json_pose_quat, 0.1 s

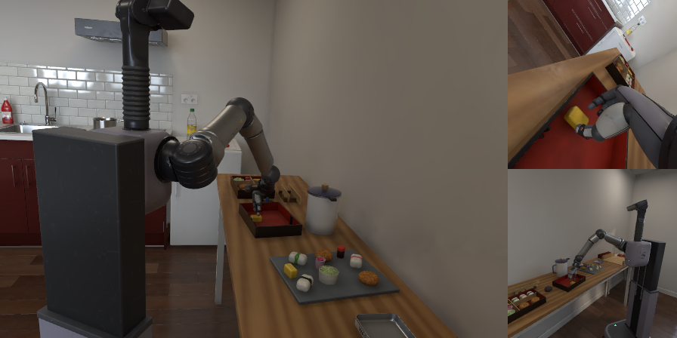R 573 -154 51, 0 0 -100, 80 60 -1, 21, tips 12 16 105, 13 63 106, 5 37 63, -8 34 55. Base. Camera -680 -596 557, 91 34 -25, 36 -93 7
{"arm": {"position": [0.573, -0.154, 0.051], "rotation": [0.001, -0.447, -0.894, 0.003], "gripper": 0.021, "thumb": [0.012, 0.016, 0.105], "index": [0.013, 0.063, 0.106], "middle": [0.005, 0.037, 0.063], "ring": [-0.008, 0.034, 0.055]}, "base": [0.000, 0.000, 0.000]}

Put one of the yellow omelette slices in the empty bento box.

{"arm": {"position": [0.573, -0.154, 0.033], "rotation": [0.001, -0.448, -0.894, 0.003], "thumb": [0.012, 0.016, 0.104], "index": [0.013, 0.062, 0.105], "middle": [0.005, 0.037, 0.062]}}
